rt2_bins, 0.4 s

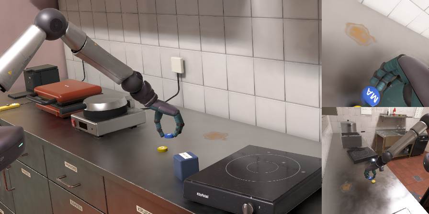R 564 427 63, 2 1 -100, 95 31 2, 34, tips 15 19 124, 21 69 126, 4 65 126, -12 61 122, -28 64 109. Camera 929 -1368 648, -21 94 -26, 98 19 -9

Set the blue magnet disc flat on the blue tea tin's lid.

0 151 65 153 128 128 128 213 128 131 128 128 126 128 128 126 127 128 127 128 128 127 128
